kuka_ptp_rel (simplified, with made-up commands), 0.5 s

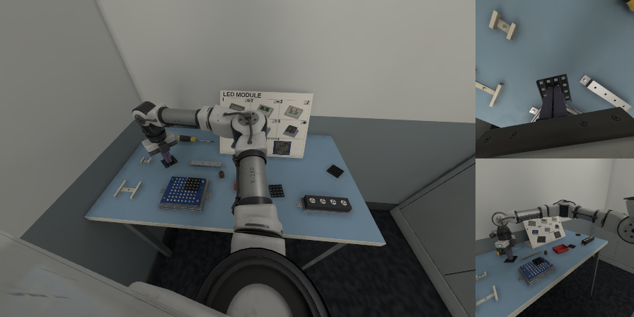R joints -10 100 -97 83 -80 85 33, 612 454 73, 1 0 -100, 85 -52 1, 1. Torso joints 586. Base. Camera 247 23 578, 66 20 -72, 29 -96 0

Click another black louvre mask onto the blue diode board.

PTP_REL {A1 11.39, A2 0.26, A3 2.76, A4 22.67, A5 -1.65, A6 -1.26, A7 -24.58}
GRIP(0.0)
